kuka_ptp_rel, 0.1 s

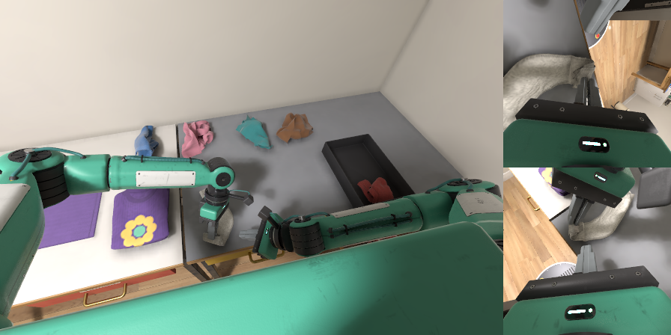R joints 37 49 -94 132 1 -41 44, 342 -40 868, 38 66 -65, 87 -50 1, 0. L joints 71 16 -108 98 96 -89 -36, 370 55 853, -48 27 -84, -73 41 55, 4. Torso joints 731. Base. Head -12 54. Camera 126 -16 1512, 57 -12 -81, -21 -98 0

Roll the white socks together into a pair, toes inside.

R: PTP_REL {A1 0.25, A2 0.14, A3 0.02, A4 -0.06, A5 0.33, A6 0.21, A7 -0.10}
L: PTP_REL {A1 -0.59, A2 -1.29, A3 0.28, A4 -3.52, A5 3.01, A6 -2.80, A7 -2.02}
L: GRIP(4.6)
